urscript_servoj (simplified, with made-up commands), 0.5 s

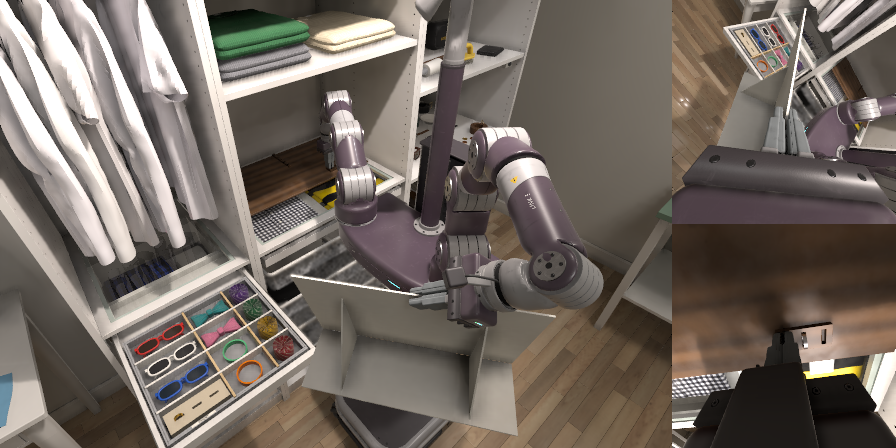R joints 119 57 7 63 1 51 -31, -194 -659 97, 0 -3 -100, -100 -3 0, 5. L joints 50 -11 34 77 -138 -106 -88, 327 284 461, 23 -72 -65, -70 -59 40, 7. Torso joints 800. Base. Camera 680 536 959, -47 -62 -63, -78 62 -4
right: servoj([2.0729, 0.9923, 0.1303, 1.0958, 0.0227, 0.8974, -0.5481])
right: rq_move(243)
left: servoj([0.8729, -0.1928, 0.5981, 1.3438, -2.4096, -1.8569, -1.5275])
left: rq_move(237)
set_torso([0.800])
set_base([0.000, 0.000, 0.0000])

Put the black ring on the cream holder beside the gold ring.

right: servoj([2.0715, 0.8331, 0.1373, 1.2093, 0.0215, 0.9403, -0.5451])
right: rq_move(255)
left: servoj([0.8742, -0.1901, 0.5969, 1.3418, -2.4086, -1.8609, -1.5259])
left: rq_move(255)
